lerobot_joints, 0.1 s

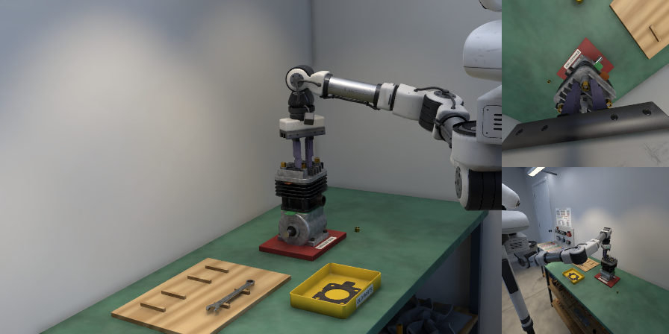R joints 64 101 -80 76 -82 102 -131, 777 -253 251, 0 0 -100, 58 82 0, 20. Torso joints 661. Base. Camera -61 1241 680, 54 -80 -25, -84 -55 -6
{"j1.pos": 63.8, "j2.pos": 100.6, "j3.pos": -80.1, "j4.pos": 75.5, "j5.pos": -82.0, "j6.pos": 102.0, "j7.pos": -131.3, "grip.pos": 18, "t1.pos": 661.2, "forward.pos": 0.0, "left.pos": 0.0, "turn_left.pos": 0.0}

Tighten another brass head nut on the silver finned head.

{"j1.pos": 63.7, "j2.pos": 100.1, "j3.pos": -79.5, "j4.pos": 75.5, "j5.pos": -82.6, "j6.pos": 102.5, "j7.pos": -149.2, "grip.pos": 0, "t1.pos": 661.2, "forward.pos": 0.0, "left.pos": 0.0, "turn_left.pos": 0.0}
